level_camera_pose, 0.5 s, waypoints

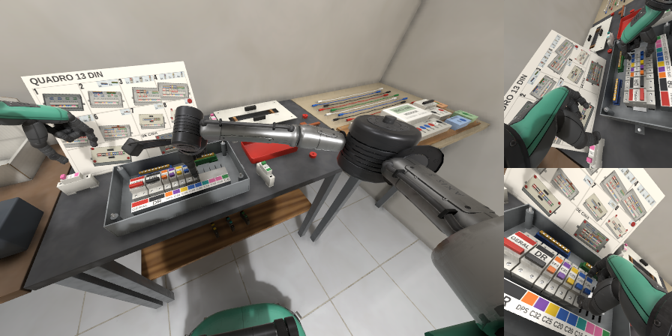R -171 365 355, -1 100 1, -41 -1 91, 23, tips 15 21 124, 15 73 125, 6 45 62, -10 43 56, -22 42 51. L -423 273 320, 0 100 0, -44 0 -90, 34, tips 15 -13 124, 15 -81 125, 6 -43 74, -10 -41 66, -21 -39 59. Base. Head -9 38. Camera 427, 1 72 70, 100 -2 0
R457591339499600501459499591023t500500500i500500500m500500500r500500500l500500500 L394568330500600500456500410034t500500500i500500500m500500500r500500500l500500500 B500500500 E500500

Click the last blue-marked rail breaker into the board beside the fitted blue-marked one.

R458595339500600500460500592009t503521495i503479495m500499501r500499500 L394569331500600500456500410034m500499499r500500499
